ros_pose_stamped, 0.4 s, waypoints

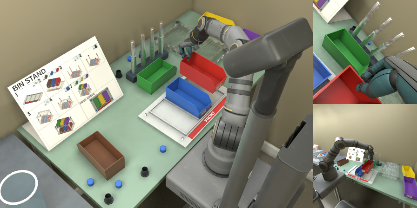R 464 -299 156, -16 -1 -99, 99 6 -16, 0, tips 12 34 104, 17 43 104, 3 43 105. Base. Camera -201 671 1146, 44 -51 -74, -75 -66 1
pose: {position: {x: 0.4641, y: -0.2989, z: 0.1556}, orientation: {x: -0.683, y: -0.726, z: 0.059, w: 0.055}}
gripper: {position: 0.0000}
thumb: {thumb_x: 0.0124, thumb_y: 0.0342, thumb_z: 0.1040}
index: {index_x: 0.0175, index_y: 0.0432, index_z: 0.1044}
middle: {middle_x: 0.0029, middle_y: 0.0425, middle_z: 0.1048}
base: {forward: 0.0000, left: 0.0000, turn_left: 0.000}

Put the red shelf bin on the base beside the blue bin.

pose: {position: {x: 0.4641, y: -0.2989, z: 0.1306}, orientation: {x: -0.684, y: -0.725, z: 0.060, w: 0.056}}
gripper: {position: 0.0001}
thumb: {thumb_x: 0.0182, thumb_y: 0.0689, thumb_z: 0.0822}
index: {index_x: 0.0160, index_y: 0.0227, index_z: 0.0920}
middle: {middle_x: 0.0046, middle_y: 0.0300, middle_z: 0.0974}
base: {forward: 0.0002, left: 0.0000, turn_left: 0.001}
